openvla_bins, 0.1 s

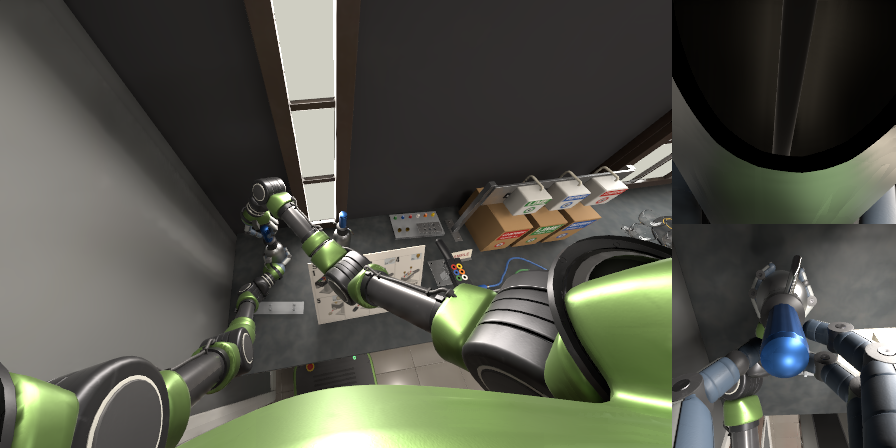R -262 36 834, 1 54 84, 98 -19 10, 22, tips 0 -22 144, 12 23 147, -12 11 143. L -263 119 1028, -1 -69 72, 100 0 1, 37, tips 0 29 143, 12 -25 144, -12 -26 144. Base. Camera 974, 0 -55 -84

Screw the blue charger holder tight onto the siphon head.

128 128 128 128 105 93 34 128 134 127 128 123 127 128 125 128 128 128 128 128 128 128 44 128 128 128 128 128 128 128 128 128 128 128 128
